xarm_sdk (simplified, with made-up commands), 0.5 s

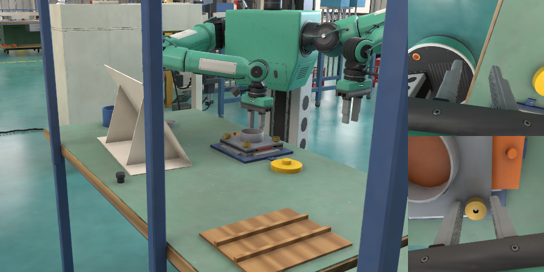R 351 114 831, 1 0 -100, -26 -97 0, 35. L 341 438 919, -1 -2 -100, 96 -29 0, 35. Base. Camera 1730 880 1262, -78 -56 -28, -58 81 1
right.set_servo_cartesian([351.1, 113.9, 830.6, -179.9, -0.4, -14.9])
right.set_gripper_position(273)
left.set_servo_cartesian([341.3, 437.5, 918.9, -179.9, 1.0, 73.1])
left.set_gripper_position(272)
base.move(0.0, 0.0, 0.0)

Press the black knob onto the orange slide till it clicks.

right.set_servo_cartesian([365.7, 67.4, 885.6, -179.9, -0.4, 9.6])
left.set_servo_cartesian([421.6, 477.6, 885.8, -179.7, 0.7, 73.1])
left.set_gripper_position(403)
